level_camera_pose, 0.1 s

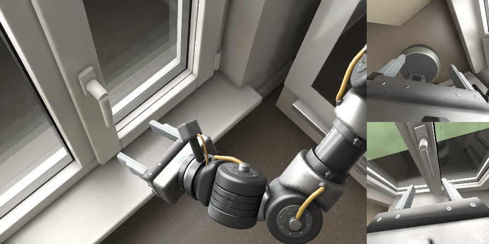R -51 778 292, -69 48 55, 64 5 76, 68. L -76 659 -125, 0 100 0, 4 0 100, 110. Camera 1392, 2 92 39, 100 -2 0
R487694323431548555564505576068 L481665219500600500504500600110

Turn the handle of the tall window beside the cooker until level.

R485695322433535566571502571064
